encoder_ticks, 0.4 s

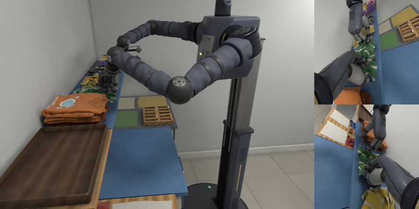R joints 96 55 -104 106 89 -40 -7, 552 -169 1202, 12 -2 -99, 55 83 5, 0, tips 17 48 121, 23 57 126, 4 54 125, -13 51 122, -27 52 109. L joints 65 20 -60 85 75 -68 -22, 579 -25 1200, 9 -5 -99, -26 96 -7, 34, tips 15 -22 124, 21 -71 126, 4 -71 126, -12 -72 122, -28 -74 109. Torso joints 924. Base. Camera 588 970 1556, -20 -89 -41, -97 23 -2
3142,2675,866,3256,3064,1590,1970,0,17,48,121,23,57,126,4,54,125,-13,51,122,-27,52,109,2792,2276,1369,3016,2899,1279,1797,34,15,-22,124,21,-71,126,4,-71,126,-12,-72,122,-28,-74,109,924,0,0,2048

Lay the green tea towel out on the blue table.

3142,2676,866,3256,3064,1590,1970,0,19,69,109,20,40,118,5,46,121,-13,51,122,-27,52,109,2808,2226,1382,2884,3027,1215,1533,34,15,-22,125,21,-71,126,4,-71,126,-12,-72,122,-28,-74,109,924,0,0,2048
